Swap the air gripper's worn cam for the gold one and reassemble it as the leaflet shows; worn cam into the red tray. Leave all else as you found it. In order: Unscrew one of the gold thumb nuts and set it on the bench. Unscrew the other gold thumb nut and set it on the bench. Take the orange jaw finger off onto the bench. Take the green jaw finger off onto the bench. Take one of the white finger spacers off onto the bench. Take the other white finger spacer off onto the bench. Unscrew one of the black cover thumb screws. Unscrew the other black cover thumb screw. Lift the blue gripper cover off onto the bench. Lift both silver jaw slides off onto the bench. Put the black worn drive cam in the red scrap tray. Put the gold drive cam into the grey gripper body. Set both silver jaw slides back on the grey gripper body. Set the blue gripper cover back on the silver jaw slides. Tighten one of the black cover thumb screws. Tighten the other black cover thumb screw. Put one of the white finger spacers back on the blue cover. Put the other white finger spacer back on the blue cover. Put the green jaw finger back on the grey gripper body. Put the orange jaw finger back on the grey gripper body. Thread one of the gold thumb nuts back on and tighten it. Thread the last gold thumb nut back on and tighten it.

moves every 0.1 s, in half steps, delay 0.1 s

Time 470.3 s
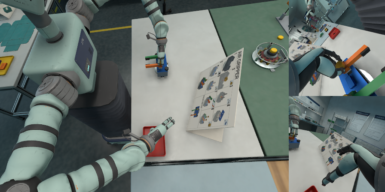C562 R498658292512585551587466536081t513490603i518589604m503590605e421585234 L502684400500600500500500600014t518474604i525446605m503450604e469587459

L494494499500534500500t495474488
L496494498500534500500t495476489
L499494498498534501500t495476490m502510496
L499494498497532500500t494475489
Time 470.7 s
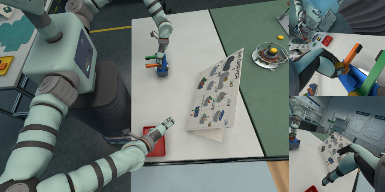C562 R497658292512585551587466536081t513490603i518589604m503590605e421585234 L501684400500600501526499597015t518473603i515443605m502448605e470589457

L499494498499520498500t492475489i502522491m502509495
hold
Lt488477490i500521492m502507496
Lt487478490i497518493
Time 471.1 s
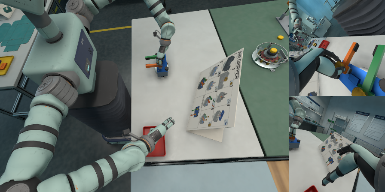C562 R498658291512585551587466536081t513490603i518589604m503590605e421585234 L502684400500600500537500593013t520473603i521445605m502449605e472591455

L497492500500504500500t488476489i497519493m502508496
L497492500500516500500t489474488i498521492m502510495
L497494500499526498500t489474487m502511494
L497494500499532498500i499521491
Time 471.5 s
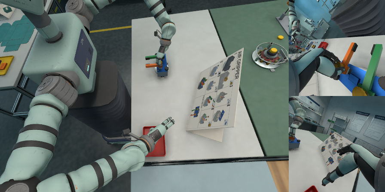C562 R498658292512585551587466536081t513490603i518589604m503590605e421585234 L501684400500600501544499590015t518473603i516445605m502447606e472591454

L497494500498532501500
L502494499498520501500t488474487m502514493
hold
hold
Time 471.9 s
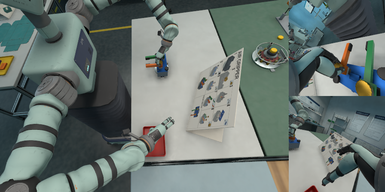C562 R497658292512585551587466536081t513490603i518589604m503590605e421585234 L501684401499600500558500581014t518472603i516447604m503446606e474593451

Lt493480492i501514495m501510495
Lt496493498i501505499m500504499
Lt500501500i500499500m499500500
Lt499501500i499499500m500499500
Lt498502500i499499500m500498500
Lt498502500i499498500m500498500
